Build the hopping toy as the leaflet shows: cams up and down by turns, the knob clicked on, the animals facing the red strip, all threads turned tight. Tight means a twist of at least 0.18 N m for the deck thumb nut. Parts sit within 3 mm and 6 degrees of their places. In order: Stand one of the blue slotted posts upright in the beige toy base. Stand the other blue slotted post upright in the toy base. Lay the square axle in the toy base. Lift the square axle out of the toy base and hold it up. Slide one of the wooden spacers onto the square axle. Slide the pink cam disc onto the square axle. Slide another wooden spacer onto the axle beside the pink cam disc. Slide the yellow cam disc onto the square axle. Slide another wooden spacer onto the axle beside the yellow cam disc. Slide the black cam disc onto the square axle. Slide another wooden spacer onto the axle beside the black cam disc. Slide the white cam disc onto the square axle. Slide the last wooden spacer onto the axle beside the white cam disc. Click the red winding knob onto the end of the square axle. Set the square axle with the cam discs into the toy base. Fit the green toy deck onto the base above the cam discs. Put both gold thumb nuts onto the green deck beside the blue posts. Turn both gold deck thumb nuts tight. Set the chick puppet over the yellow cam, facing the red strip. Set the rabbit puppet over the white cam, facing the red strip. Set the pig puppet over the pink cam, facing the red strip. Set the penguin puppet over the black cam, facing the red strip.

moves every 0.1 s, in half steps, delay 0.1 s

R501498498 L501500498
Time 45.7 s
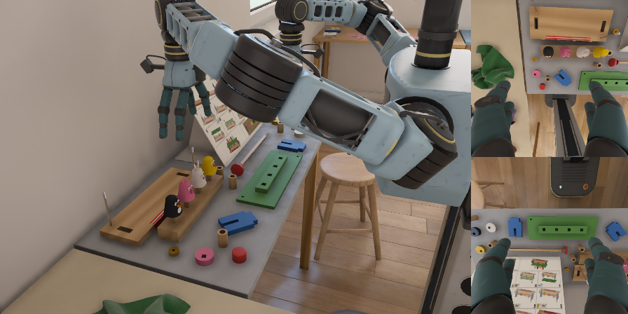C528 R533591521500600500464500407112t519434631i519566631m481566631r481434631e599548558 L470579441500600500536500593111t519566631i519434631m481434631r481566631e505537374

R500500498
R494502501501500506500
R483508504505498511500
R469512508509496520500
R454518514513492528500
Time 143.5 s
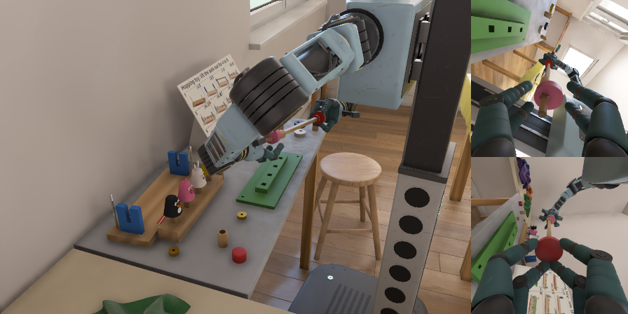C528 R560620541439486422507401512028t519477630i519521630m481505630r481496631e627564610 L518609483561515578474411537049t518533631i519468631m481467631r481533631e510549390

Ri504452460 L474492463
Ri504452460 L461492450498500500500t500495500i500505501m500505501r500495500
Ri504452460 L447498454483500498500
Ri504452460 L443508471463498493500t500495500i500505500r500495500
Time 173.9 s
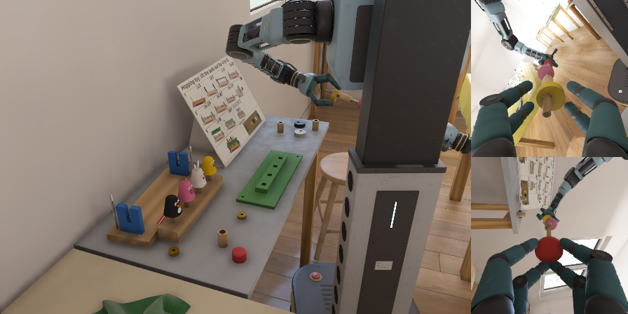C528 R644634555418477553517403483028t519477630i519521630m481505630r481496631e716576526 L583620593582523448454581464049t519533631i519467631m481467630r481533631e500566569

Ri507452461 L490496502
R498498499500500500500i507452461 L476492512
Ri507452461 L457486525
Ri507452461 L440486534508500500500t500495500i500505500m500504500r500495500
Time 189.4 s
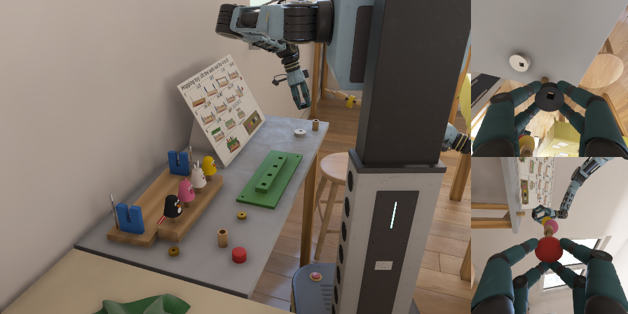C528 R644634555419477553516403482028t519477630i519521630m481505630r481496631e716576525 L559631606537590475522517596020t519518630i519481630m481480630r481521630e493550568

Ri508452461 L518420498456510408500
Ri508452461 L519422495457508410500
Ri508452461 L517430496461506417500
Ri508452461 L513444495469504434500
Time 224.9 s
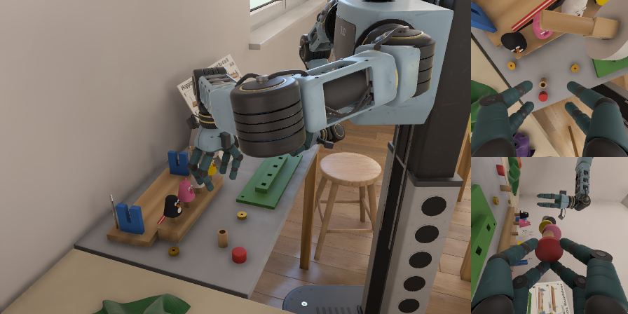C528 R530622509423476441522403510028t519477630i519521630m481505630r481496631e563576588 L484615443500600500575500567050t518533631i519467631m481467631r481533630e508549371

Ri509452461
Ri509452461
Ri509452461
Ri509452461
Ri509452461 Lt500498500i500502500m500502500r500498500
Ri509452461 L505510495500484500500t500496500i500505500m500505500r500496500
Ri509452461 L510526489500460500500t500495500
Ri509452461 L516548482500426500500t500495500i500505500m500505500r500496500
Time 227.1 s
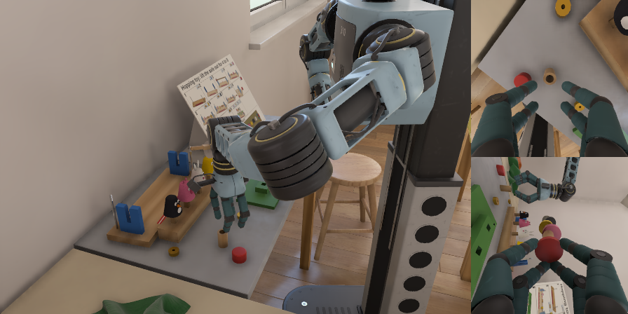C528 R530622509423476441522403510028t519477630i519521630m481505630r481496631e563576588 L490638435500600500459500591035t518526631i519474631m481474631r481526631e515562366

Ri509452461
Ri509452461
Ri509452461
Ri509452461 L502508500
Ri509452461 L502520500
Ri509452461 L502536500e496508507
Ri509452461 L502546500
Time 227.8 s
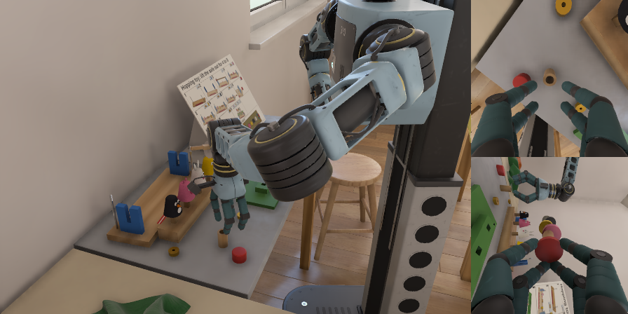C528 R530622509423476441522403510028t519477630i519521630m481505630r481496631e563576588 L490641435500600500459500591035t518526631i519474631m481474631r481526631e515562366

Ri509452461 L500546500
Ri509452461 L502542500
Ri509452461 L502530500
Ri509452461
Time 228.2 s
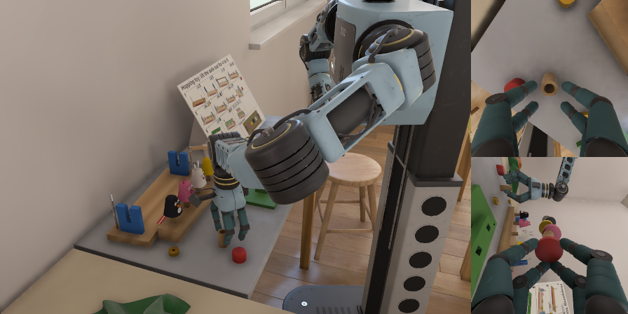C528 R530622509423476441522403510028t519477630i519521630m481505630r481496631e563576588 L490649435500600500459500591035t518526631i519474631m481474631r481526631e515565368

Ri509452461
Ri509452461 Lt500498501i500503500m500503500r500497500
Ri509452461 Lt500490501i500505500m500505500r500494500
Ri509452461 Lt500495500i500505500m500505500
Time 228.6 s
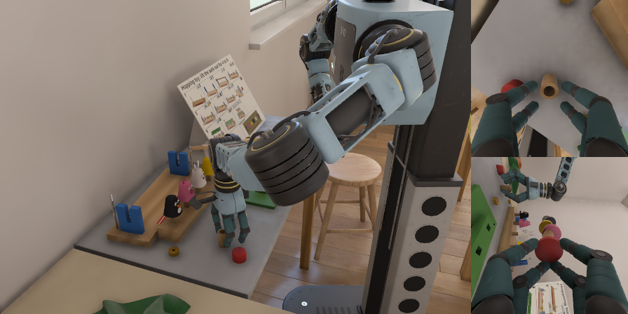C528 R530622509423476441522403510028t519477630i519521630m481505630r481496631e563576588 L490650435500600500459500591033t518525631i519475631m481476631r481525631e515566368

Ri509452461 Lt500494500i500505500m500505500r500494500
Ri509452461 Li500505500m500505500r500494500
Ri509452461 Lt500498499i500502499m500502499r500497499
Ri509452461 Lt500495498i500507498m500507498r500494498
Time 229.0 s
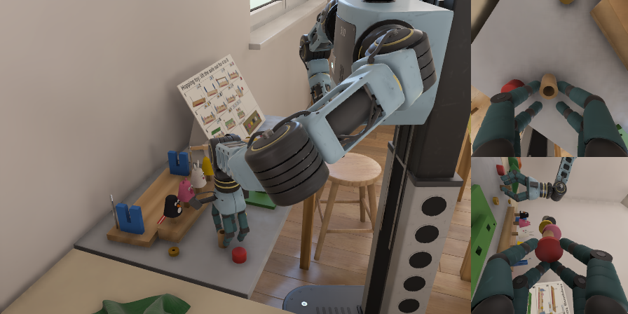C528 R530622509423476441522403510028t519477630i519521630m481505630r481496631e563576588 L490650435500600500459500591021t518518632i519480631m481482631r481518631e515566368

Ri509452461 Lm500505498
Ri509452461
Ri509452461
Ri509452461 Lm500501500
Ri509452461 Lm500501500
Ri509452461 Li500507498r500499500
Ri509452461 Lm500501500
Ri509452461 Lt500495499
R499498504500496500500i509452461 L501490498
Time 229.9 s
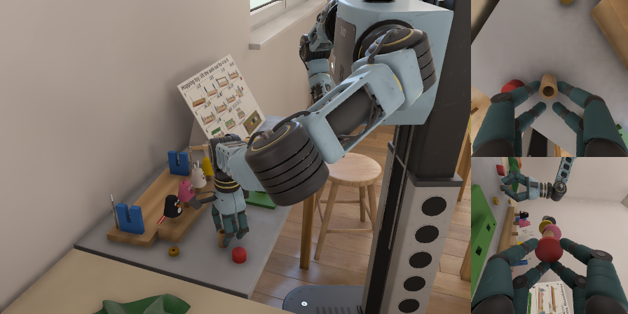C528 R530622509423476441522403510028t519477630i519521630m481505630r481496631e563576588 L490650435500600500459500591020t518517631i519481631m481487629r481512629e515566368

R497498513500490500500i509452461 L501476498i500508498m500501500
R494498524500480500500i509452461 L502452500504496499500r500499499
R489498538502472500500i509452461 L500432502508488498500
R485496547502466500500i509452461 L499430502520460489500m500501499r500498499
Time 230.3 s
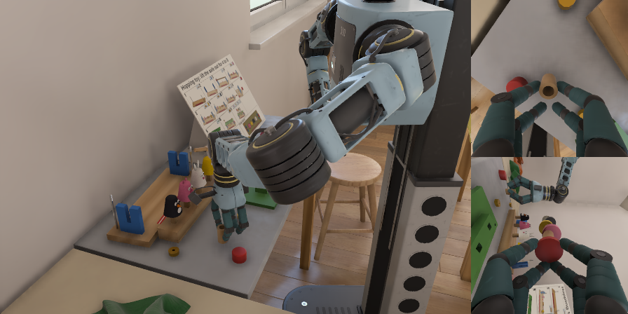C528 R529622511428476435521403512028t519477630i519521630m481505630r481496631e563573589 L490645435500600501458499591019t518517631i519481631m481488629r481512629e515564367

R484496551504462499500i509452461 L499438502534428479500i500509497
R483496554504460499500i509452461 L497448503543404466500
R483496554504460499500i509452461 L497452503546394455500
R484498551503462497500i509452461 L495454503544392446500t500495498
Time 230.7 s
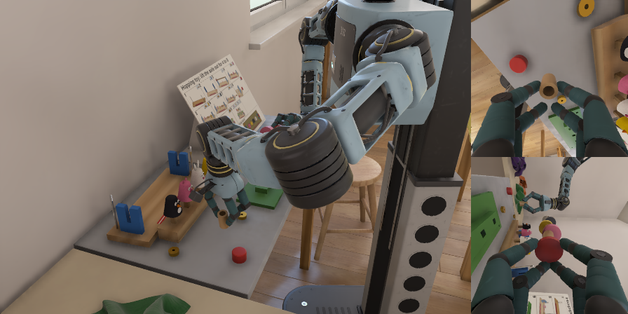C528 R526621520445479419517402514028t519477630i519521630m481505630r481497631e564564593 L490634436508597523423492564019t518517631i519481631m481489628r481510628e521561360

R484498551503462497500i509452461 L495456503542396438500e541492467
R486498543503468497500i509452461 L495456505540402428500
R490500533503476497500i509452461 L495456505538408420500
R495500520502486500500i509452461 L495456505533414411500
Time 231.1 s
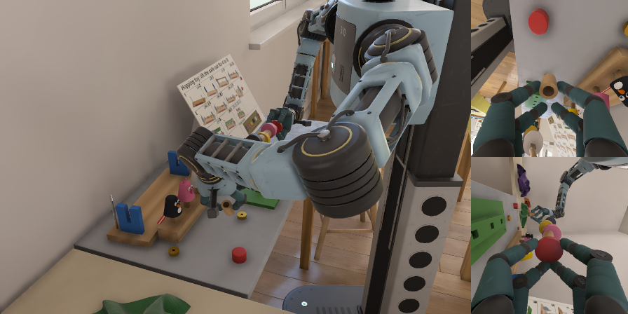C528 R524621529463482409512402514028t519477630i519521630m481505630r481496631e563559594 L489626438519581555402518507019t518517631i519481631m481489628r481510628e528560354

R498498509500492500500i509452461 L495458505531422403500
Ri509452461 L496458507530430398500
Ri509452461 L496458507528438392500
Ri509452461 L498458507526448388500
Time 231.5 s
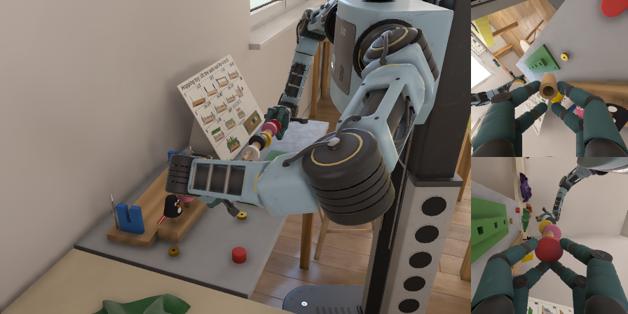C528 R523621530468483407510402514028t519477630i519521630m481505630r481496631e563559594 L488618439527554580434571474019t518517631i519481631m481489628r481510628e531562352

Ri509452461 L500458508525458385500
Ri509452461 L500464508520470400500
Ri509452461 L500474506515480422500
Ri509452461 L501484504511490452500
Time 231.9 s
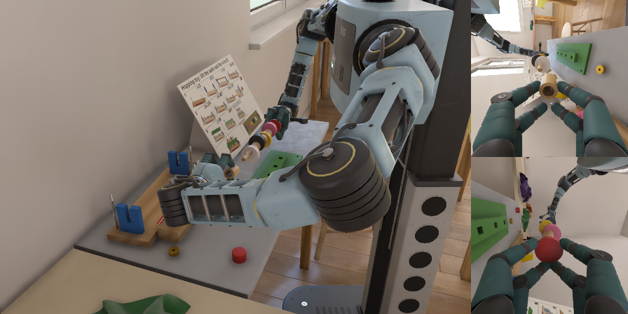C528 R523621530468483407510402514028t519477630i519521630m481505630r481496631e563559594 L487610441530523592498597476019t518517631i519481631m481489628r481510628e531565354

Ri509452461
Ri509452461
Ri509452461
Ri509452461
Ri509452461
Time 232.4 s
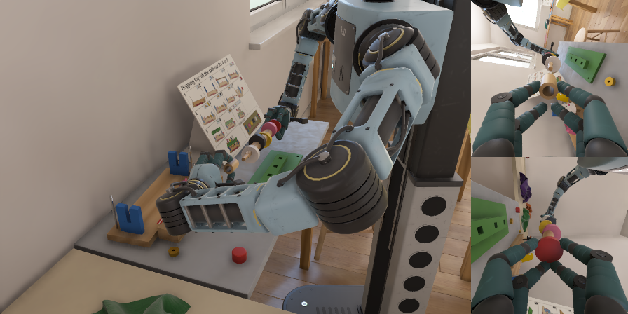C528 R523621530468483407511402514028t519477630i519521630m481505630r481496631e563559594 L487608441530515594513597480019t518517631i519481631m481489628r481510628e531567355

Ri509452461
Ri509452461
Ri509452461
Ri509452461
Ri509452461
Ri509452461
Ri509452461
Ri509452461
Ri509452461 L507500504
Ri509452461 L515502509501500498500
Ri509452461 L523504517
Ri509452461 L529506526504500499500
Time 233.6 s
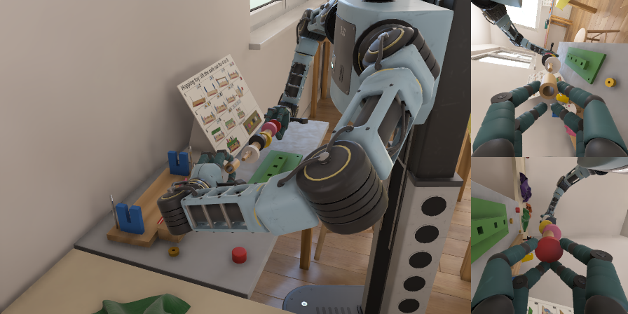C528 R523621530468483407511402514028t519477630i519521630m481505630r481496631e563559594 L488609442530515594513597480019t518517631i519481631m481489628r481510628e531567355

Ri509452461 L528506530
Ri509452461 L521504528
Ri509452461 L518504532
Ri509452461 L516506539
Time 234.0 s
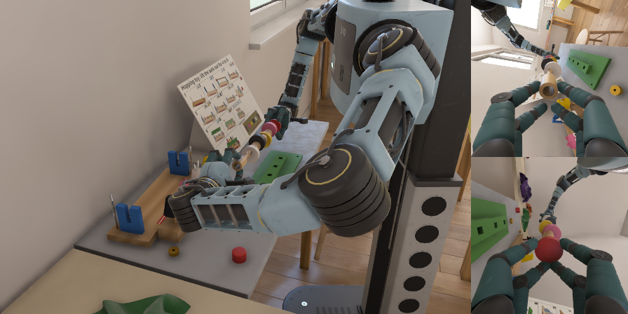C528 R523621530468483407511402514028t519477630i519521630m481505630r481496631e563559594 L492610447530513594514597482019t518517631i519481631m481489628r481510628e531568355

Ri509452461 L519508549e485508514
Ri509452461 L519508553
Ri509452461 L520508555
Ri509452461 L522508554
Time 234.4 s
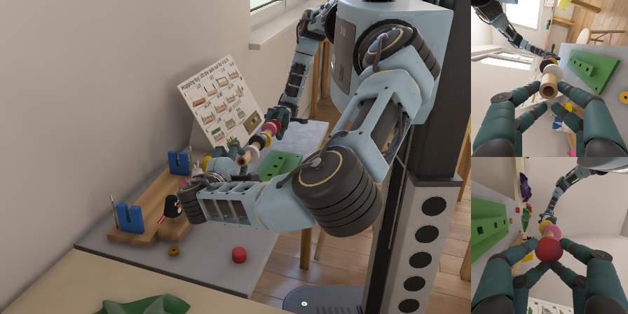C528 R523621530468483407511402514028t519477630i519521630m481505630r481496631e563559594 L495611455531513594514597482019t518517631i519481631m481489628r481510628e529570357

Ri509452461 L518506547
Ri509452461 L515504535
Ri509452461 L509502520
Ri509452461 L506500509
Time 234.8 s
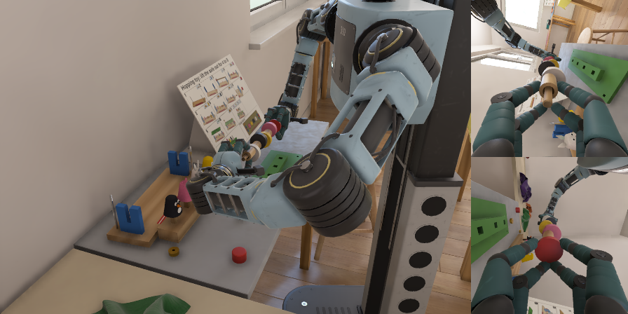C528 R523621530468483407511402514028t519477630i519521630m481505630r481496631e563559594 L498612464531513594514597482019t518517631i519481631m481489628r481510628e527572360

Ri509452461
Ri509452461
Ri509452461 L501500498
Ri509452461
Ri509452461
Ri509452461 Lt500497499i500506498
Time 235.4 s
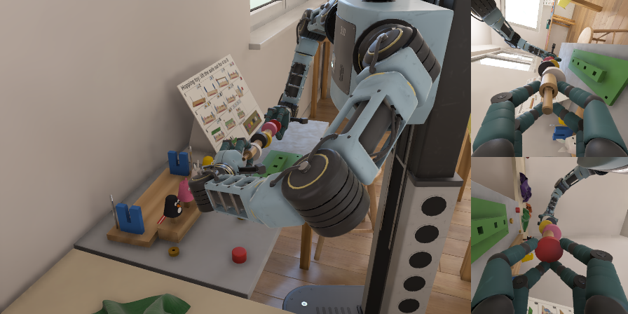C528 R523621530468483407511402514028t519477630i519521630m481505630r481496631e563559594 L498612465530513594514597482020t518517631i519481631m481489628r481510628e527573361

Ri509452461 Lt500499500i500501500
Ri509452461 Lt500501500i500498500m500498500r500502500
Ri509452461 Lt500504500i500496500m500496500r500504500
Ri509452461 Lt500507500i500494500m500492501r500509501
Ri509452461 Lt500508500i500493500m500489502r500511502
Ri509452461 Lt500505500i500497500m500490502r500510502
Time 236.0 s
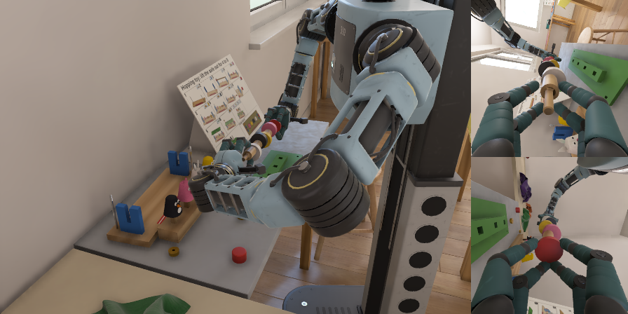C528 R523621530468483407511402514028t519477630i519521630m481505630r481497631e563559594 L498612465530513594514597482030t518522631i519476631m481484629r481516629e527573360

Ri509452461 Lm500493502r500508502
Ri509452461 Lm500495501r500505501
Ri509452461
Ri509452461 L501498498t500501500i500499500m500497500r500503500
Ri509452461 L499498490
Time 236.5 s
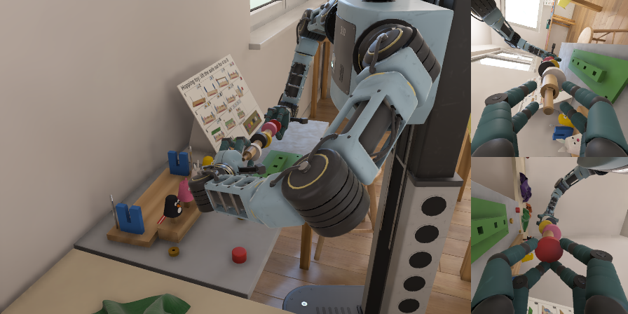C528 R523621530468483407510402514028t519477630i519521630m481505630r481497631e563559594 L498612465530513594514597482036t518526631i519474631m481475631r481525631e527573360

Ri509452461 L494496477
Ri509452461 L487492456
Ri509452461 L482490436499502504500
Ri509452461 L479492425498504515500
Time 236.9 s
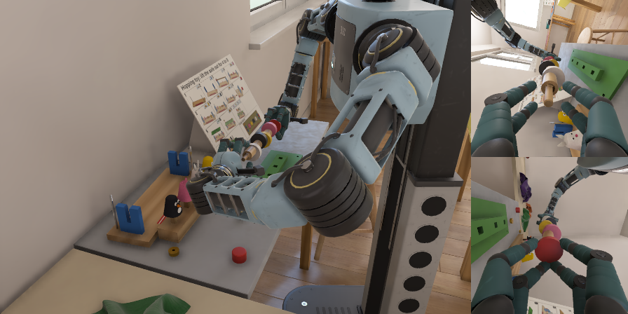C528 R523621531468483407511402514028t519477630i519521630m481505630r481497631e563559594 L497612462530513594514597482037t518527631i519473631m481473631r481527631e528572359

Ri509452461 L482498422495506536500
Ri509452461 L488504429490514566500
Ri509452461 L493510440486524592500
Ri509452461 L497514447484536607500
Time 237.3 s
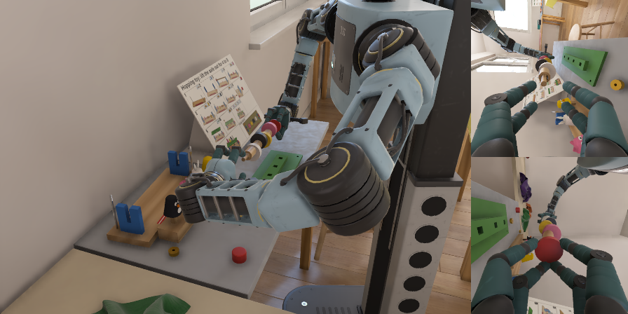C528 R523621530468483407510402514028t519477630i519521630m481505630r481497631e563559594 L494612449530523593494597478037t518527631i519473631m481473631r481527631e532567354

Ri509452461 L498520451482544610500
Ri509452461 L498524453480552608500
Rt499533484i509452461 L499528455478560602500
Ri509452461 L502530458477566597500
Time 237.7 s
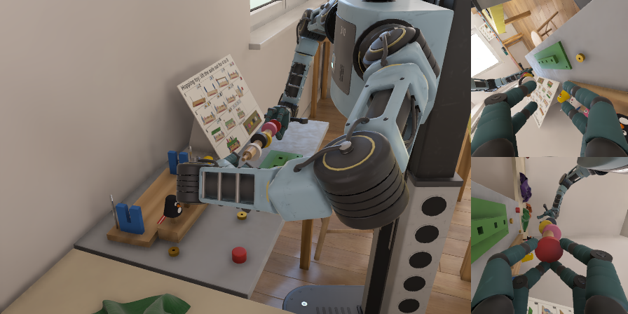C528 R523621530468483407511402514028t519477630i519521630m481505630r481497631e563559594 L493616439527552581431569479037t518527631i519473631m481473631r481527631e535561350

Ri509452461 L503536462475572591500
Ri509452461 L502540467473580587500
Ri509452461 L503544470471586580500e488492503
Ri509452461 L506546474467590574500e482496509
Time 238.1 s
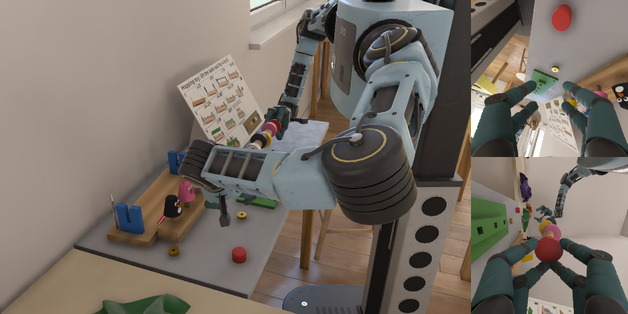C528 R523621530468483407511402514028t519477630i519521630m481505630r481496631e563559594 L493623432521576561402518510037t518527631i519473631m481473631r481527631e536559349

Ri509452461 L508546475465594567500e478500512
Ri509452461 L511546477463598559500
Ri509452461 L510544475461602551500
Ri509452461 L512542472459602541500
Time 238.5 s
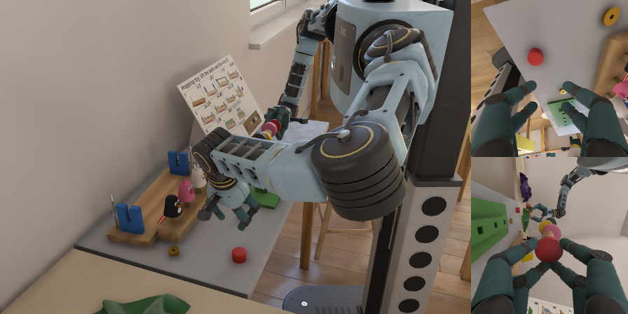C528 R523621530468483407510402514028t519477630i519521630m481505630r481496631e563559594 L494632427512593534423487562037t518527631i519473631m481473631r481527631e533559351

Ri509452461 L510538473459596533500
Ri509452461 L509530479467576523500
Ri509452461 L507520486476554512500
Ri509452461 L504510491487528505500
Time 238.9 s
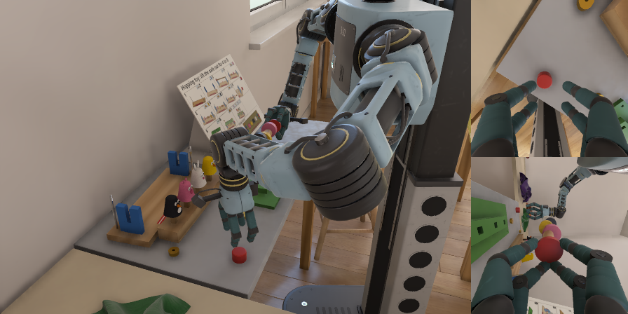C528 R523621530468483407510402514028t519477630i519521630m481505630r481496631e563559594 L496639422502600506472495596037t518527631i519473631m481473631r481527631e529561354

Ri509452461 L503504495
Ri509452461
Ri509452461
Ri509452461
